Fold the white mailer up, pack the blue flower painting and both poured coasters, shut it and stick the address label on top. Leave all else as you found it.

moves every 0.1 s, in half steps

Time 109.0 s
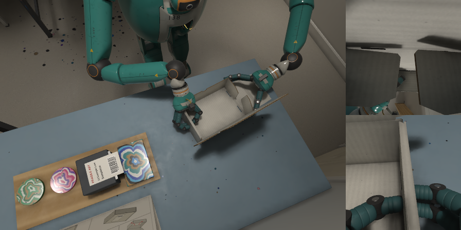C569 R526676307532570437412497453006t500492627i512515632m488515631e435654356 L574673338425550457549500413126t500592634i512414639m488409635e626617433

hold
Lt500488506i500507503m500511506
L496500498500504500500t500487507i500509504m500513507
Lt500486507
L494500498500504500500i500508504
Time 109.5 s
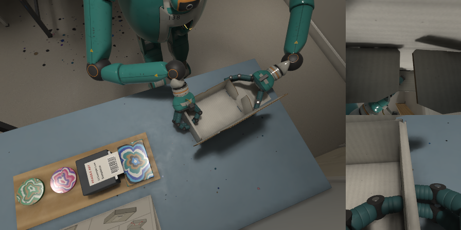C569 R526676307532570437412498453006t500492627i512515632m488516631e435654356 L574672338424550458549500413126t500590635i512417640m488412637e625617432

Ri500494497 Lm500509505
hold
Rt500501499
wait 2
L498500502500502500500t500494503i500504502m500505502
L502500502500500500500t500501500i500499500m500501500
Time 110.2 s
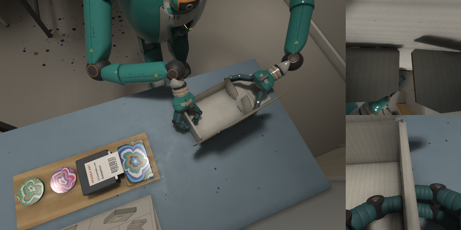C569 R526676307532570437412498452006t500492627i512515631m488516631e435654356 L574672338424550458548501413126t500589636i512417640m488412637e625616432

Lt500502499i500498499m500498499
L500498500500500502500t500503497i500497497m500497498
R502500500 L498498498496502504500t500504497i500496497m500496498
L496498496492502506500t500509493i500487492m500490494
L494498496490502508500t500509493i500484491m500487492
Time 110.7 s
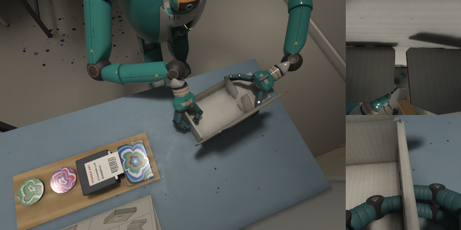C569 R527676307533570437412498452006t500492627i512514631m488515631e435654356 L574672338422546457548499412126t500597631i512407634m488403632e625618433

Ri500495498 L494496498490502508500i500484490m500489492
Li500493495m500496497
L498500500496500502500t500502498i500499499m500501500
L500500500498500500500m500502502
hold
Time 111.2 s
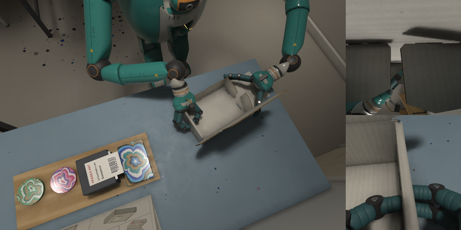C569 R527676307533570437412498452006t500491627i512513631m488515631e435654356 L573671338421542456547496412126t500602626i512398629m488397628e624621434

Lt500496504i500505503m500505503
Lt500488511i500513509m500514509
Lt500488510i500513509
Lt500487510i500512508m500499500
Li500509505m500496497
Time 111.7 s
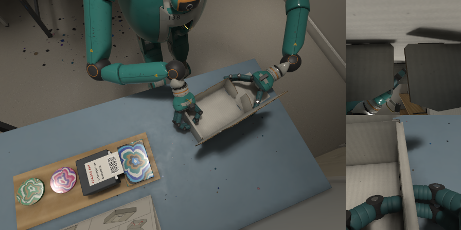C569 R526676307533570437412498452006t500491627i512514631m488515631e435654356 L574671338421542456547496412126t500590637i512409637m488404633e624621434

Lt500497502i500497498m500501501
Lt500496502i500499499m500505503
Lt500492504i500502500m500509504
Li500504502m500508504
Lt500492504i500505502m500508504
Lt500492504
Rt500503499m500497499 Lt500491505i500505503m500508505
R500504500506496502500t500503498i500494497 Lt500491505i500505503m500509505
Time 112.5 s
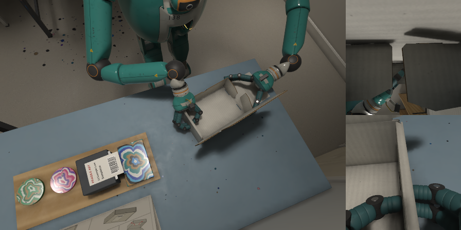C569 R526676307533570437412498452006t500492627i512514631m488515631e435654356 L574671338421542456547496412126t500586638i512410636m488406634e624621434

R498508498512492504500 Lt500490505i500506503
R498514496510494504500 Lt500489505m500510506
R500522494508500504500 Lt500489505i500507503m500511506
R500530494504502504500
R500534494i500495499 L498502496t500491504i500507504m500512506
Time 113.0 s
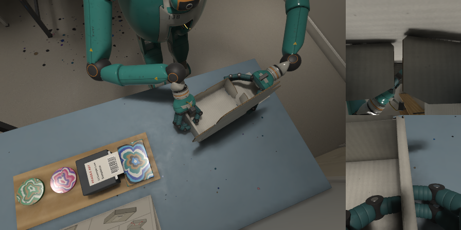C569 R527677307533575442414499449005t500492626i512513630m488514631e436652355 L573671338421542456547495412126t500581641i512412637m488408635e624621434

R498538494500500502500t500503501m500496498 Li500507504
R498540494498500500500e492506508 Lm500511506
hold
R498538494
hold
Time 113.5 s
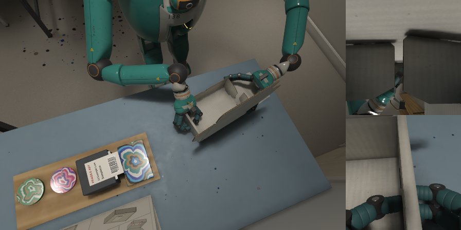C569 R527678307530576442413497450005t500492627i512514630m488514630e437652354 L573671339421542456547496412126t500581641i512413637m488409635e624621434

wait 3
L498502496t500494503i500506503m500509505
L500502496t500496502i500504502m500508504
L500502496t500497502m500507504
Lt500497502i500503502
L500502496t500497502m500506504
Li500502501m500505503
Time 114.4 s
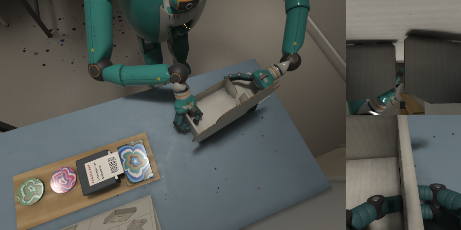C569 R527678307530576442413496451005t500492628i512514630m488515630e438652354 L573671339421542456547496412126t500583640i512413638m488410636e624621434

Rt500503498i500492497m500495498
R496534494496496492500t500505497i500491497m500493497
R496534492494494490500
R496534492492494488500 Lt500497502
R496536492488494488500
R496536492488494488500 Li500503502
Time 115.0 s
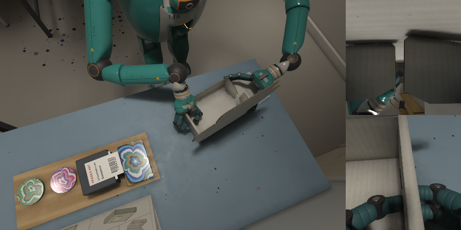C569 R527678307531574440413497450005t500493627i512515631m488515630e437652355 L573671339421542456547496412126t500583640i512413638m488410636e624621434

R496538492490494486500 Lt500496502
R496538492490494486500i500490496
hold
Lm500506504
hold
R496536492490494488500 Lt500498502m500505503
R496528492496494492500t500503498i500491497m500493498 Lt500499501i500501501m500502501
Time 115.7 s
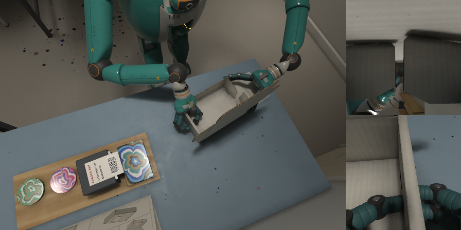C569 R527678307531574440413497451005t500493627i512515631m488515630e437653355 L573671339421542456547496412126t500583641i512413638m488409636e625621434

R496518494500496494500 Lt500501499i500499499m500499499
R496508494500496494500i500492497m500494498 L498502496t500501498i500498498m500498498
R498502496500494494500t500503498 L498500500t500503498i500497498m500497498
R498498498500494496500 L500500504
R498498500500496496500 L500502504i500499500
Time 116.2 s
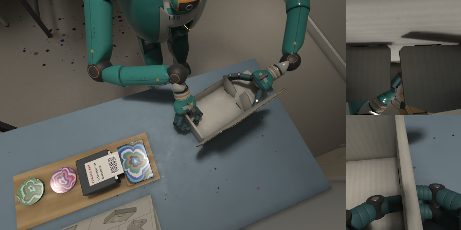C569 R527678306531576443414498450005t500492628i512514631m488515630e437652354 L573671339421542456547496412126t500586638i512411636m488406633e625621435

L498504504i500502501
hold
hold
Ri500494498
hold
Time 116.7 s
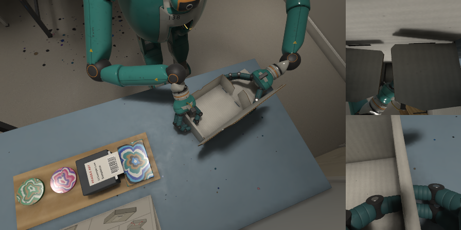C569 R527677306533575443414499449005t500491628i512513631m488515631e436652354 L573671339421542456547496412126t500587638i512412637m488405633e625621435

hold
L500506502
R498506502 L500508502
Lt500502498m500501500
Lt500504497i500499500m500503502
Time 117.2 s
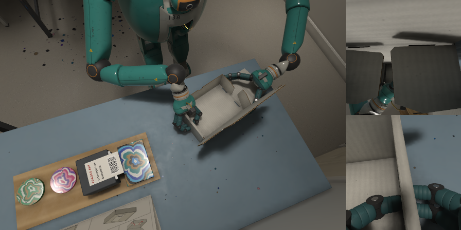C569 R527677306533575443414499449005t500491628i512513631m488515631e436652355 L573671339421542456547496412126t500588638i512412637m488406634e625621435

Li500498499m500504502
Lt500503498
L500502502t500509492i500490494m500493496
L504502506t500511490i500487492m500489493
L502502514500494500500t500510491m500489493
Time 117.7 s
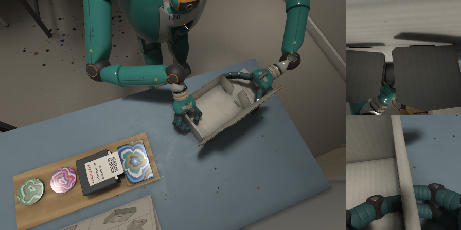C569 R526678306533575443414499449005t500491628i512513631m488515631e436652355 L574671340421542455548496412126t500598629i512401631m488400630e625621436

L497502520500486500500m500495497
L493502524502482500500m500498499
L491502522502484500500i500499499
L490502514500490500500
L486504500m500501500
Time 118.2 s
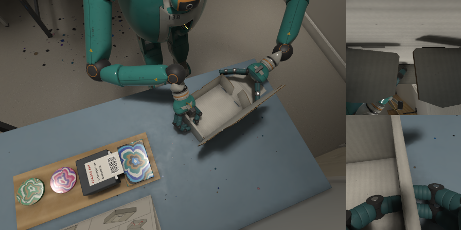C569 R527678306533575443414499449005t500491628i512513631m488515631e436652355 L572671345427543446558496419126t500602626i512399629m488397628e629619444

L484504492
L484504488
R500502500 L488504492
R500502500500500500500
L500500500500498500500
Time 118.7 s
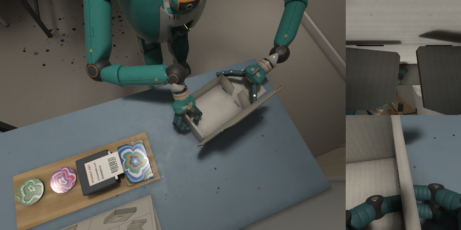C569 R526678306532576443414498449005t500491628i512513631m488515631e436652355 L569672343427542446558496419126t500602626i512399629m488399630e628620442

hold
hold
L500502500t500492508i500510506m500510506
Lt500488510i500513508m500513508
Lt500488510i500513508m500513508
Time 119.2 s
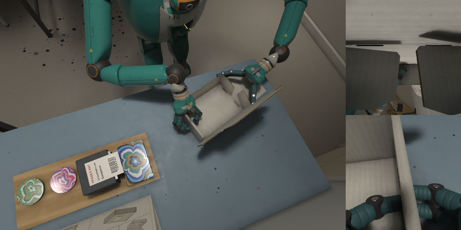C569 R526678306532576443414498449005t500491628i512513631m488515631e436652355 L569672343428542445559496419126t500597631i512408635m488406634e628620442

Lt500497502i500499499m500499500
Lt500497502i500497498m500501500
Lt500495503i500499500m500503502
Lt500493504i500503502m500506504
hold
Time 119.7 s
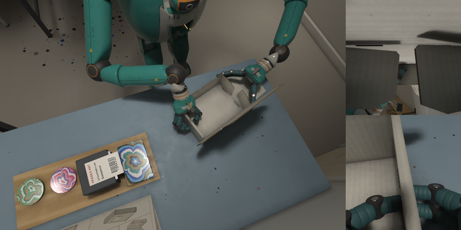C569 R526678306532576443414498449005t500491628i512513631m488515631e436652355 L569672343428542445559496419126t500594632i512409636m488406634e628620442

Lt500493504i500504502m500507504
Lt500493505i500504502m500508505
Lt500494504
Lm500506504
hold
hold
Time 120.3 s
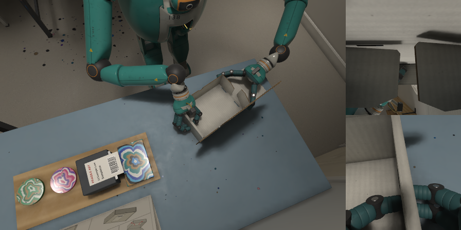C569 R526678306532576443414499449005t500491628i512513631m488515631e436652355 L569672343428542445559496419126t500593633i512411636m488408635e628620442

L500502498500502500500
L502502494500504500500
L504502490502506502500t500495503i500503502
L506502488502508500500
L508502486500508500500i500505502m500506503
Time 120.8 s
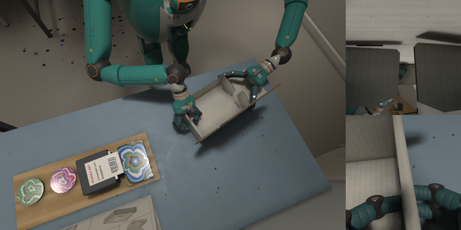C569 R526678306532576443414498449005t500492628i512513631m488515631e436652355 L570672342426542448556496417126t500592633i512411637m488408635e627620440

L508500486500508500500t500495503
L506500488i500505502
Ri500494497
L502500498500502500500t500496503i500505503
hold
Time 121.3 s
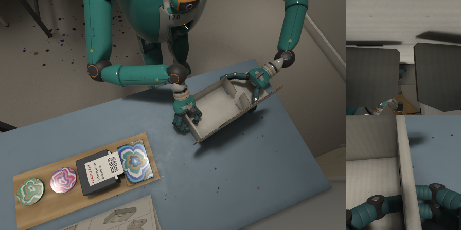C569 R526678306531576443413498450005t500492628i512514631m488515631e437652354 L571672340424542450553496415126t500592633i512412637m488409636e626621438

hold
R500502500t500507495i500490494m500492495
R500502500500496498500t500512491i500485492m500487493
hold
R498502500500494496500t500513491i500485492m500486493
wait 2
Ri500484491m500486492 Li500506503
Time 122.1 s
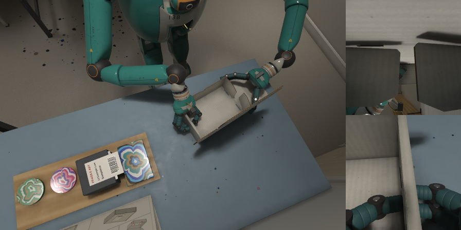C569 R526678306531576443414498449004t500493628i512514631m488514631e436652354 L571672340424542451553496415126t500593633i512412637m488410636e626621438

hold
hold
R498502498502494494500
R498502498502492492500
R498508498500494492500
R498514496498494492500
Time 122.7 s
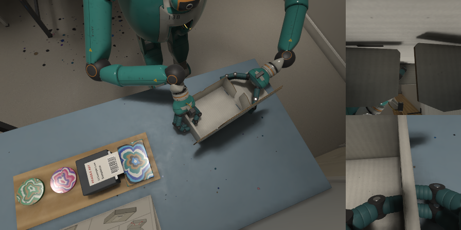C569 R526678306533576444415499448004t500493628i512514631m488514631e436652355 L571672340424542450553496415126t500593633i512412637m488410636e626621438

R498522496494494490500e474506511
R498528494492494490500
R498534494490492488500
R498538494488492486500
Lm500504502
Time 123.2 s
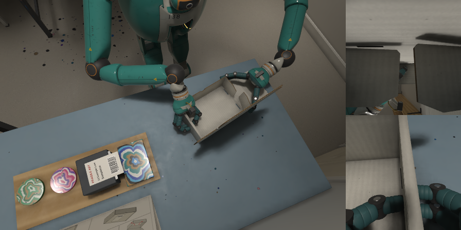C569 R527678306534574442415498448004t500494628i512515631m488515630e435652355 L571672340424542450553496415126t500592634i512412637m488410636e626621438

R496538492
hold
hold
R496538492t500508493i500486493m500488494
R498538492492492484500t500505496i500489495m500491496
R498538494t500503497i500490496m500493497
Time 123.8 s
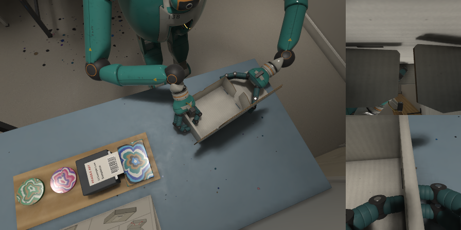C569 R527678306535574443415499447004t500494627i512516631m488516630e435652355 L571672340424542450553496415126t500592634i512412637m488410636e626621438

Rt500501499i500491497m500494498
R498540494t500500499i500492497
Rt500499500i500493498m500495499 Li500506504
hold
Rt500499500i500493498m500495499
Li500507503
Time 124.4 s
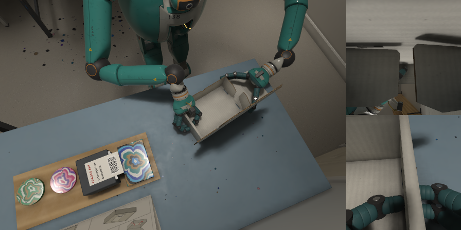C569 R527678306535574442415499448006t500493627i512516631m488517630e435652355 L571672340424542450553496415126t500592634i512412638m488410636e626621438

Rt500499501m500496500
Ri500494499
hold
Rt500499500
Rt500501499i500492498m500494499
R496540494492494488500t500504498i500490497m500492498
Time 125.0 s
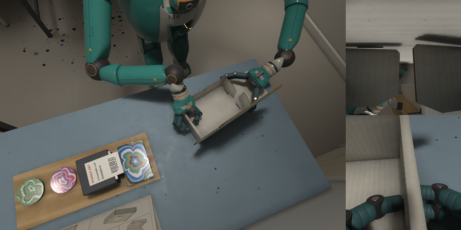C569 R527678306535573442415499447008t500492628i512517631m488517631e435653355 L571672340424542450553496415126t500592634i512413637m488410636e626621438

Rt500504498 Lt500496503
R494540494m500492497 Lm500504503
hold
hold
R496540496494492488500m500493498 Lt500495503i500507504m500505503
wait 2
R496534496496494490500 Lt500497502i500505503m500504502
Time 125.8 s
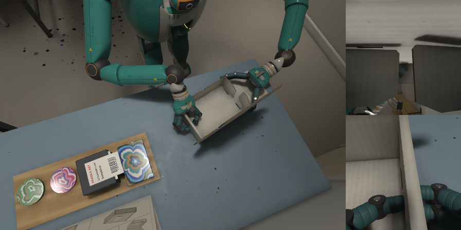C569 R527678306534573441415498448005t500494627i512516631m488516630e435653355 L571672340424542451553496415126t500591635i512412638m488410636e626621438

R496526496496496492500 Lt500499501i500502501m500501501
R496520498498496494500 Lt500501499i500499499m500499499
R498512500500496494500 L502500494t500503498i500498498m500498498
R498508500500496496500 L510494502t500504497i500497498m500497498
R500504500502496498500 L520490511t500505495i500494497m500495497
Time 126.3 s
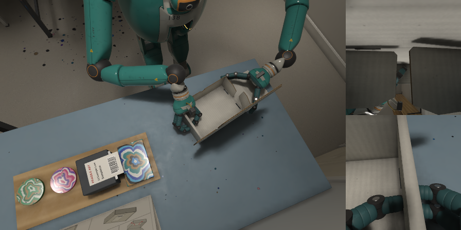C569 R526678306532574442414498449005t500492628i512514631m488515631e436653355 L572671340424542451553496415126t500594633i512410636m488407634e627621438

R500504502502496500500 L526488517t500508493i500489494m500489494
R500504500502498500500 L528488519t500507494i500490494m500492495
L531482523
L537478527
L539474529
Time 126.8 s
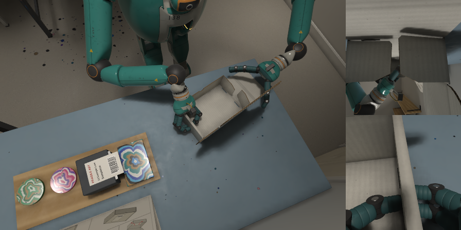C569 R527678306533575443415498448005t500491628i512513631m488515631e436652355 L581666345424542451553496415126t500602626i512399629m488398629e630616445

L539476527i500499499
L524488517
hold
hold
hold
L500504500
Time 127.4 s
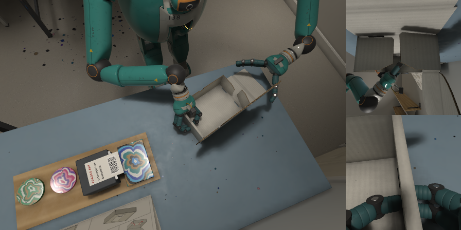C569 R527678306533575443415498448005t500491629i512513631m488514631e436652355 L586662349424542451553496415126t500602626i512398629m488398629e632614449

hold
L502502498
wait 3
Rt500505496i500494497 Lt500499501i500501501m500501501
Lt500493506i500508506m500507506
Lt500484514i500518513m500517513
Lt500477517i500524516m500524516
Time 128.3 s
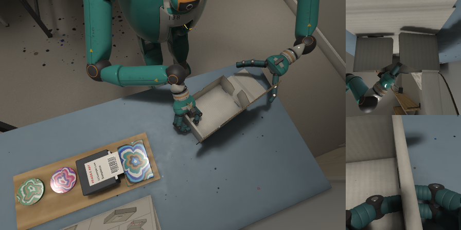C569 R527678306533575443415498448005t500491628i512513631m488514631e436652355 L586662349424542451553496415126t500596631i512404634m488404634e632614448

Lt500479514i500522513m500522513
hold
Li500507503
hold
hold
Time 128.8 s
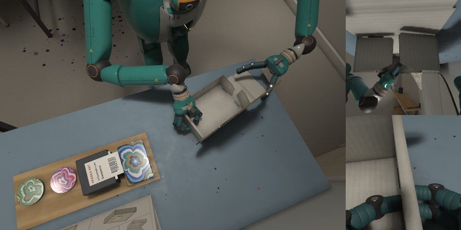C569 R527678306533575443415498448005t500491628i512513631m488514631e436652355 L586662349424542451553496415126t500575645i512426646m488425647e632614448

L506498504496512490500t500492500i500509500m500509500
L512494508493524480500t500488500i500512500m500513500
L514492508493528474500t500489500i500512500
L514492510493528474500t500491499i500511499m500510499
Rt500505497i500495498 L514490510493528474500t500493500i500511500m500511500
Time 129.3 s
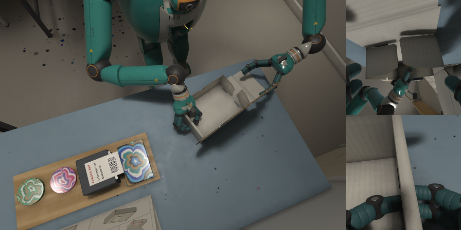C569 R527678306533575443415498448005t500491628i512513631m488514631e436652355 L589661351424553463534483407106t500562646i512440647m488439647e632609445

L514492510493526474500t500494500i500512500m500511500
L514492508493526474500t500494500i500512500m500512500
L514492508493528474500t500493499i500512496m500511497
L512494508493528474500t500493499i500512491m500512493
L510496508493528474500t500492500i500513485m500513487
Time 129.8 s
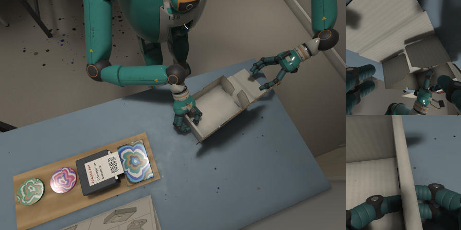C569 R527678306533575443415498448005t500491628i512513631m488514631e436652355 L593659354431569477504471404077t500552645i512459643m488457644e632603440

L510496508493528474500t500491498i500511488m500512487
L512498508493528476500t500491494i500504493m500504493
L510500508493528476500t500491491i500503497m500503495e496474484
L510500506493528474500t500489488m500502498e496474486
L510502506493528474500t500489494i500501499m500501499
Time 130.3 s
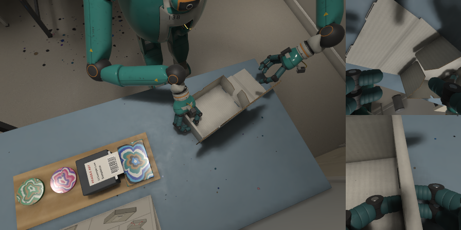C569 R527678306533575443415498448005t500491628i512513631m488514631e436652355 L596658356445582488471467410051t500537637i512469631m488469631e631596437

L510508508495528474500t500491500i500506498m500506498
L510508506493528474500t500502501i500501500m500501500
L510510506493528474500t500501495
L508512506493528474500t500500494i500498501
L508514504493528474500t500497497i500503499m500503498
